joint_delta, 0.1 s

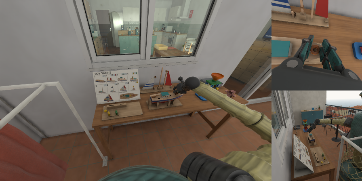R joints 132 110 58 129 53 77 50, 551 -650 135, 59 -31 -74, -47 -88 0, 30. Torso joints 525. Camera 128 -39 620, 72 -35 -60, -43 -90 0

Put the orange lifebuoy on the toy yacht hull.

R498502495500495495503470
